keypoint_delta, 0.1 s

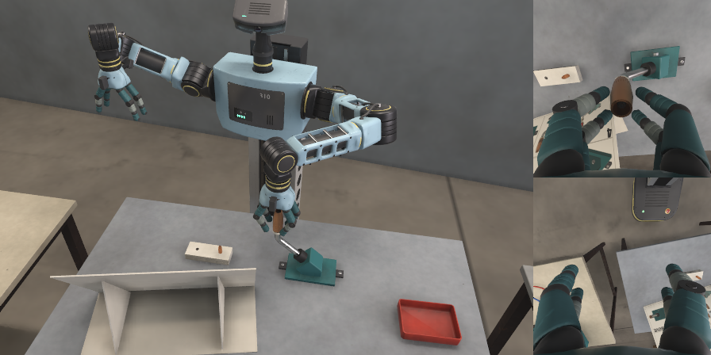R -426 645 1102, 0 100 0, 94 0 -35, 112, tips 19 -66 131, 19 66 131, -19 66 131, -19 -66 131. L 34 785 767, 0 100 0, 96 0 -29, 33, tips 18 25 131, 19 -24 131, -19 -22 131, -19 22 131. Base. Camera 972, 1 63 77, 100 -1 0

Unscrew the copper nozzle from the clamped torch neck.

R500500500500500500500500500t500500500i500500500m500500500r500500500 L492500506481500478516500518t500500500i500501500m500498500r500502500 B500500500
